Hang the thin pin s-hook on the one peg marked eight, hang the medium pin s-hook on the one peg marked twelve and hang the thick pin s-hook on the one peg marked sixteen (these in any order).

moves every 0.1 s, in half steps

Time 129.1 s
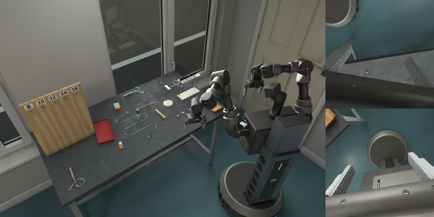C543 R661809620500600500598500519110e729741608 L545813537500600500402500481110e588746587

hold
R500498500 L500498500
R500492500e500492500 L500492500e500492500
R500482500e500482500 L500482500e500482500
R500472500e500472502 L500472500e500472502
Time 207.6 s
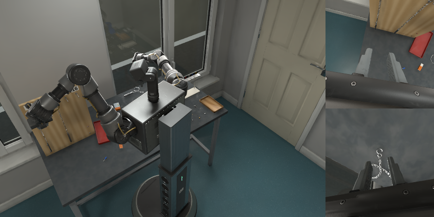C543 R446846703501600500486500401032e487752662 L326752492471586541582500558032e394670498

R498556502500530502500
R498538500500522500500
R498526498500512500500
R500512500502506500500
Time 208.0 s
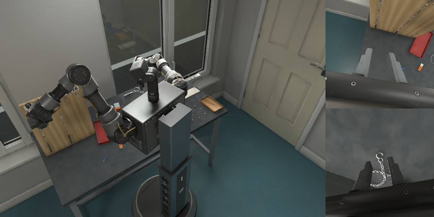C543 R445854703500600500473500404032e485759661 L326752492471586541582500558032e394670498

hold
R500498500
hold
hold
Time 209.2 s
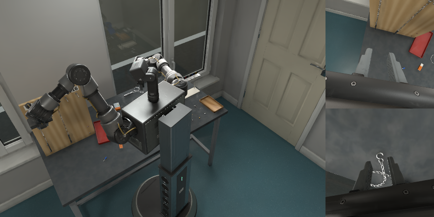C543 R445854703500600500472500404032e485760662 L326752492471586541582500558032e394670498

R498520500
R496538500500502500500
R498548498
R498542500
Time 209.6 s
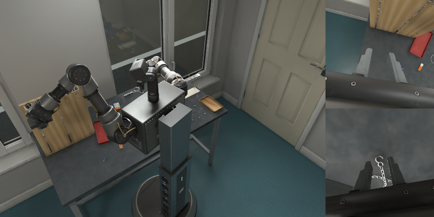C543 R445860703500600500471500404032e483764660 L326752492471586541582500558032e394670498

R500532500
R500522500
R500514498
R500510498
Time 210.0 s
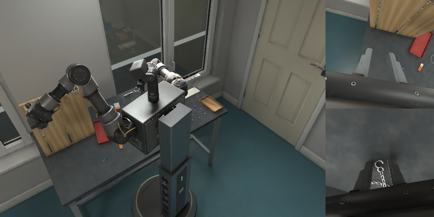C543 R445865702500600500471500404032e481768659 L326751492471586541582500558032e394670498

hold
hold
R500500502500500500495
hold
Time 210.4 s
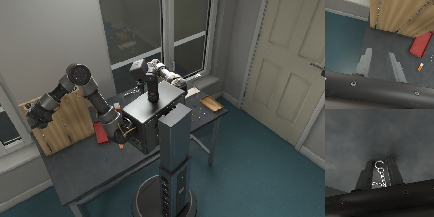C543 R445865703500600500471500404027e481769659 L326751492471586541582500558032e394670498

R500500500500500500495
hold
R500500500500500500495
R500500500
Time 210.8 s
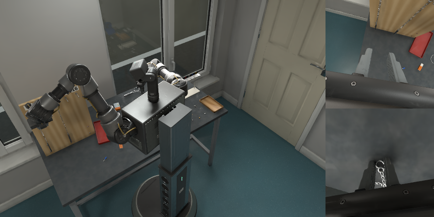C543 R445865703500600500471500404018e481769659 L326751492471586541582500558032e394670498

R500500500500500500495
hold
R500500500500500500495
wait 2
R500494500
R498488500
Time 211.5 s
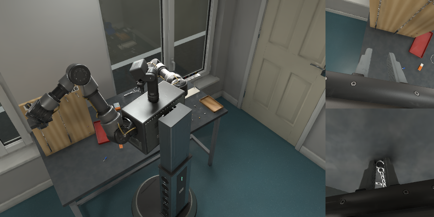C543 R445865703500600500471500404018e481769659 L326752492471586541582500558032e394670498

R498478500500502502500
R496470500
R494458500502504504500
R492450499502506506500
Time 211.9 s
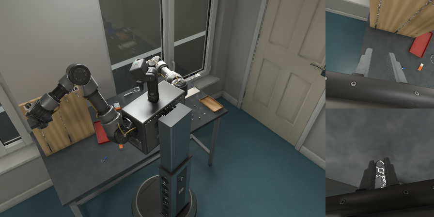C543 R444858703498600501469500405018e484764661 L326752492471586541582500558032e394670498

R488440501501508510500
R482432501501506510500
R478422500503506510500
R472412500503508510500
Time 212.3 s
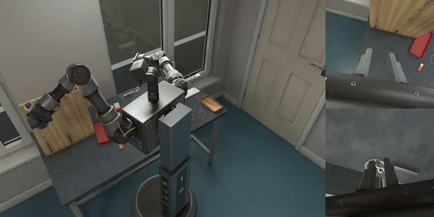C543 R440844703491600503465500406018e490755664 L326751492471586541582500558032e394670498

R468402500503508510500
R464396499503508510500
R460394499505506510500
R458396497505506510500
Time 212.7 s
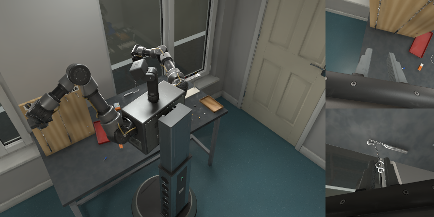C543 R433824703484599507460500408018e493744664 L326752492471586541582500558032e394670498

R456396493503506510500
R455394489503508512500
R453394487503508512500
R453394485503508510500
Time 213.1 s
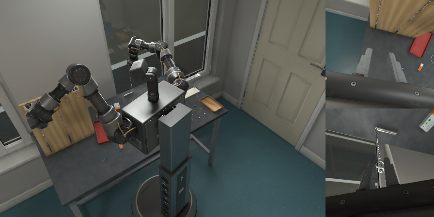C543 R424803701477597510456499410018e492734662 L326751492471586541582500558032e394670498

R455396483501506510500e482436475
R455398479501506510500e482434473
R458398473501508510500e482434471
R458402467499508508500e479436464
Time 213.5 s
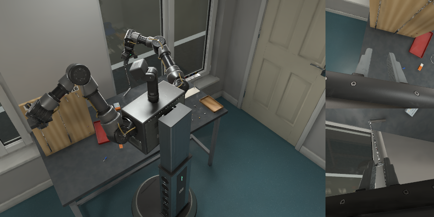C543 R415783696471595512451496413018e488721656 L326752492471586541582500558032e394670498

R461408461497508508500
R459414455497508508500e483444465
R462424445495508508500e488452469
R467432437495508508500e494452469
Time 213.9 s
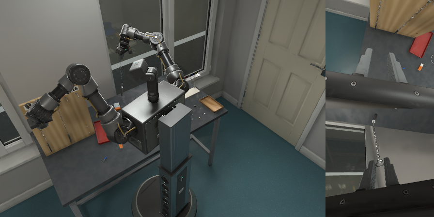C543 R407767687467594512447492416018e485710650 L326752492471586541582500558032e394670498

R469438428495508508500e500456472
R470446422496508506500e502462474
R472454414495508508500e505470484
R473464408495508508500e511468483
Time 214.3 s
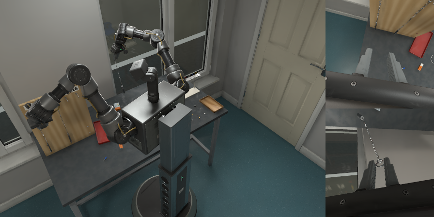C543 R401757671463592511442487419018e485703645 L326751492471586541582500558032e394670498

R475472402495508508500e513470483
R478478394495508508500
R478480388495506508500
R480482386497506508500
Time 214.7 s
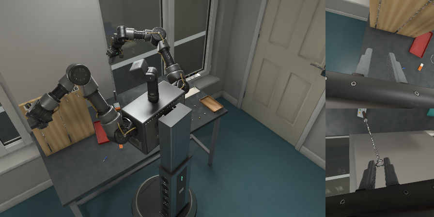C543 R397753650459591511439482423018e487698642 L326751492471586541582500558032e394670498

R480482388497508510500
R478484386497508510500
R478484386497508510500
R478484388499508508500e473476462
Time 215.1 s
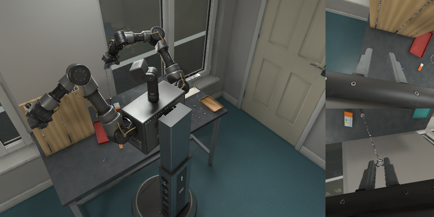C543 R392749627454588513436477427018e483695637 L326752492471586541582500558032e394670498

R480482388497508508500e471474456
R480482388497506508500e467476451
R480484388494504506500e464476445
R478484386492504503500e467466431
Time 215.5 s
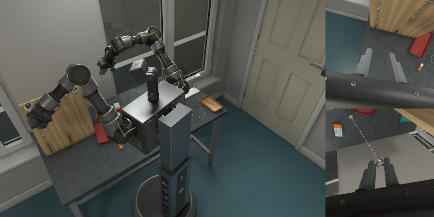C543 R388746605451586512434472430018e477690628 L326752492471586541582500558032e394670498

R476488390490504499500e465470427
R474490390490504499500e459480429
R470496391488502497500e453494436
R465502397488502497500e450502438
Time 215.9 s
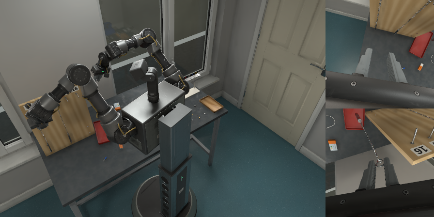C543 R383745584452587508432468434018e469685614 L326751492471586541582500558032e394670498

R461508405486504497500e448508440
R460514411486504499500
R457520425488504499500
R457524437488502497500
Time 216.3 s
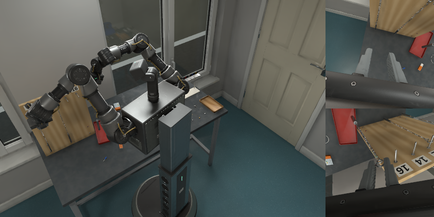C543 R374748567454589501429464439018e459688602 L326752492471586541582500558032e394670498

R456526449488502497500
R457530461488502497500
R460532471490504499500
R463530481490504499500
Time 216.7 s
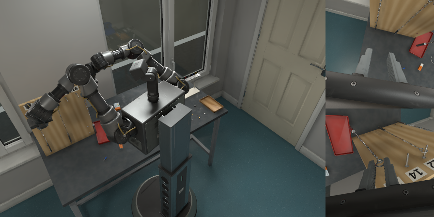C543 R366754559456590496427461443018e450694596 L326752492471586541582500558032e394670498

R469526488490504499500
R474522496490502499500
R480518503494502500500
R485514509496502500500
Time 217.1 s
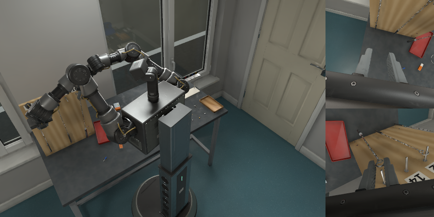C543 R360759559457590491426459447018e446699595 L326752492471586541582500558032e394670498

R491508509
R495504508
hold
hold
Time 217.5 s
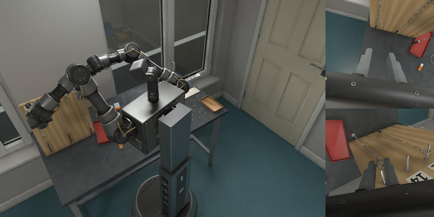C543 R359760560457590491426459447018e445700595 L326752492471586541582500558032e394670498

hold
hold
hold
hold
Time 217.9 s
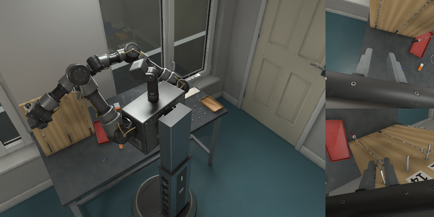C543 R359760560457590491426459447018e445700595 L326752492471586541582500558032e394670498

hold
hold
hold
hold
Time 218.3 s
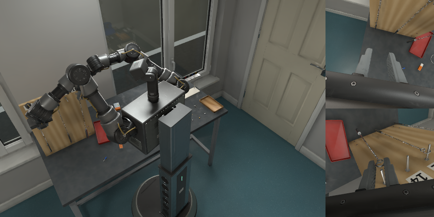C543 R359760560457590491426459447018e445700595 L326752492471586541582500558032e394670498

hold
hold
hold
hold
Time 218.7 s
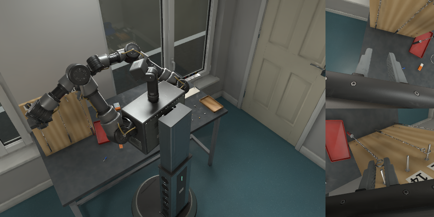C543 R359760560457590491426459447018e445700595 L326752492471586541582500558032e394670498

hold
hold
hold
hold
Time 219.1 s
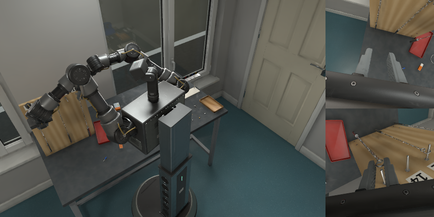C543 R359760560457590491426459447018e445700595 L326752492471586541582500558032e394670498

hold
hold
hold
hold
